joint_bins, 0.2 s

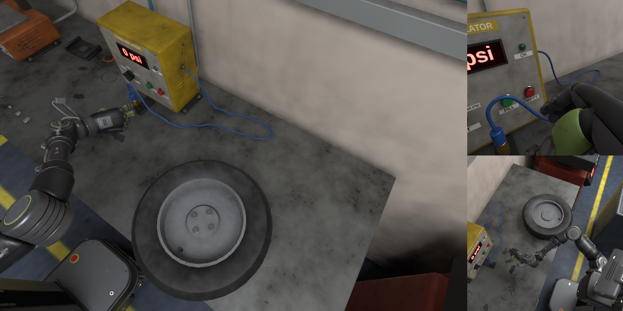R joints 112 29 61 97 -143 -59 160, 648 -4 137, 63 49 -60, 65 -76 6, 48, tips 16 18 114, 26 82 114, 7 83 114, -12 46 63, -26 44 58. Torso joints 732. Camera 396 -652 817, 41 28 -87, 56 -83 0

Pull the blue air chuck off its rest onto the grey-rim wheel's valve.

109 109 131 103 113 124 156 147 128 128 128 128 128 128 128 128 128 128 128 128 128 128 128 128
